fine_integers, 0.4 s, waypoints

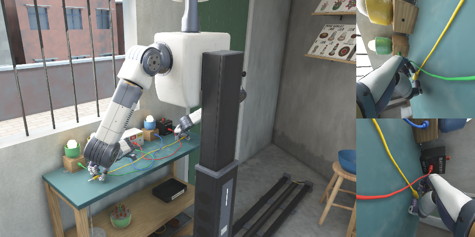R 383 -370 2, 1 -61 -79, 100 1 0, 13, tips 18 27 106, 17 67 107, 7 43 74, -10 40 67, -21 39 59. L 373 288 3, -1 62 -79, -100 -2 0, 13, tips 18 -27 106, 17 -67 108, 6 -43 74, -10 -40 66, -21 -39 60. Base. Camera -659 855 711, 63 -70 -34, -74 -67 1
38334,-37048,203,18258,18514,-6246,1332,1757,2666,10591,1740,6661,10742,663,4335,7374,-1020,3987,6653,-2117,3915,5930,37313,28806,294,-18581,18232,6367,1299,1768,-2707,10640,1725,-6665,10787,648,-4345,7383,-1011,-3980,6604,-2123,-3875,5998,0,0,0

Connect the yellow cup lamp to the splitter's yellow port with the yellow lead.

38341,-36713,19,18252,18521,-6240,1396,1753,2649,10591,1751,6689,10742,663,4337,7386,-1027,3979,6642,-2117,3926,5869,37282,28395,94,-18571,18238,6368,1286,1771,-2692,10679,1788,-6725,10770,648,-4348,7396,-1026,-4009,6592,-2091,-3866,6007,7,-2,-1
